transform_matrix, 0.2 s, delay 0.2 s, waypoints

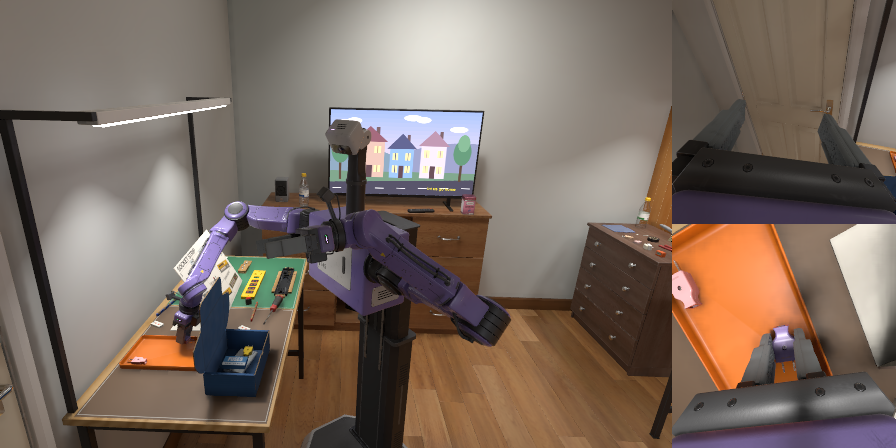R 552 -323 825, 19 -20 -96, -74 -67 0, 27. L 497 325 1385, 98 -19 -7, -20 -93 -30, 94. Base. Camera 790 1010 1687, -52 -79 -32, -84 55 2
right matrix: 0.643 -0.743 0.187 0.552 -0.714 -0.669 -0.205 -0.323 0.277 -0.002 -0.961 0.825; gripper: 0.027
left matrix: 0.006 -0.204 0.979 0.497 -0.312 -0.930 -0.192 0.325 0.950 -0.304 -0.070 1.385; gripper: 0.094
base: 0.000 0.000 0.000

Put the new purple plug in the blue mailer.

right matrix: 0.643 -0.742 0.189 0.547 -0.713 -0.670 -0.204 -0.316 0.278 -0.004 -0.961 0.852; gripper: 0.000
left matrix: 0.006 -0.204 0.979 0.497 -0.312 -0.930 -0.192 0.325 0.950 -0.305 -0.069 1.385
base: 0.000 0.000 0.001
